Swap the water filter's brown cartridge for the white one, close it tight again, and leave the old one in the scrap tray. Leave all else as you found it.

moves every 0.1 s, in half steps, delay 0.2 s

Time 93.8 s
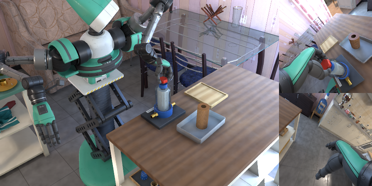C535 R404690453501600500544500410096t515488623i521606624m504606625r487607622l472604602e326643528 L521685536499600500411500455034t517475624i521427625m504425625r487429622l472427610e524605599

L498498504498598499500t501467487i500520494m501511497
L498500504500598500500t500468488i500519495
L500500504500598500500t500469488m501510497e551570595
L500500504500598500500t500470489i499518495
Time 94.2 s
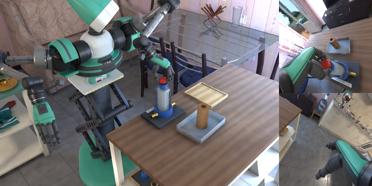C535 R404690453501600500544500410096t515488623i521606624m504606625r487607622l472604602e326643528 L520685537500600500406500534034t517475624i521427625m504425625r487429622l472427610e538614620

L500500504497598501500t501471489
L500500504497598501500i499517495
L503500504499598502500t501472490i499517496e508556564
L503500504499596502500
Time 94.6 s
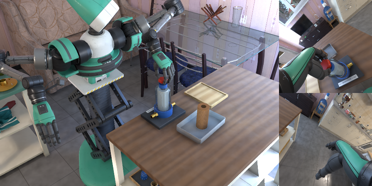C535 R404690453501600500544500410096t515488623i521606624m504606625r487607622l472604602e326643528 L520685538500600501453500588034t515475624i521427625m504425625r487429622l472427610e545630639

L503500504499594502500
L504500502499596502500e513538497
L504500502499598502500
L504500500499598502500
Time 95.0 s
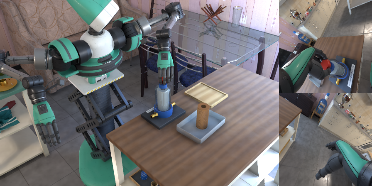C535 R404690453501600500544500410096t515488623i521606624m504606625r487607622l472604602e326643528 L520685539501600501513499599034t515475624i521427625m504425625r487429622l472427610e546636644

L504500500499598502500
L504500500499598502500
L503500499501598503500e508496419
L503498499502598501500
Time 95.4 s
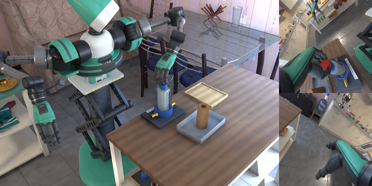C535 R404689453501600500544499410096t515488623i521606624m504606625r487607622l472604602e326643528 L521685539501600500575499566034t515475624i521427625m504425625r487429622l472427610e549641636

L504498497502598501500
L502500496502600501500e491498406
L501500498502600501500e484492411
L501498498500598500500t500473491e479484418
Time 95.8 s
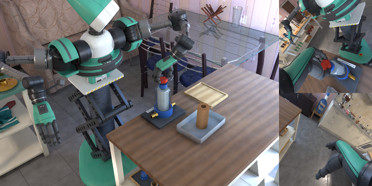C535 R404690453501600500544500410096t515488623i521606624m504606625r487607622l472604602e326643528 L522685539500600499600500500034t515475624i521427625m504425625r487429622l472427610e550641618

L499500497501598498500
L499500497501598498500e474482431
L499500497503598499500e464454443
L499500497503600499500i499516496m501509498e455428457
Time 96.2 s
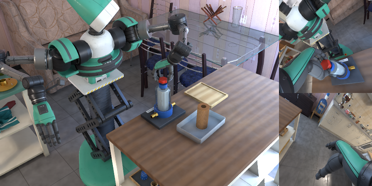C535 R404690453501600500544500410096t515488623i521606624m504606625r487607622l472604602e326643528 L522686538500600499568499427035t515476624i521428625m504425625r487429622l472427610e545638598

L498498499503594499500e459436470
L498498499503562499500e474462485
L499500502
L500500504500506500500
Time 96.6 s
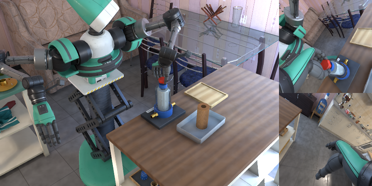C535 R404690453501600500544500410096t515488623i521606624m504606625r487607622l472604602e326643528 L523685537500600500506500400035t515476624i521428625m504425625r487429622l472427610e537626592

hold
hold
L498500504500496500500t500477493i500512497m500507498
L498500504500492500500t500491498i500505499m500503499
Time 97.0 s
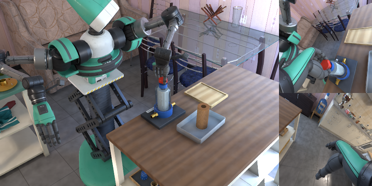C535 R404690453501600500544500410096t515488623i521606624m504606625r487607622l472604602e326643528 L523686537500600500501500400035t515476624i521428625m504425625r487429622l472427610e537626592

L498500504502484501500t500501500i500499500m500499500
L497500505502472501500t500501500r500498500l500498500
L497500505500438500500t500501500i499498500m500498500r500497500l500497500e510504516
L499500506500406500500t501501500i500497500m500497500r500496500l500496500e515500532
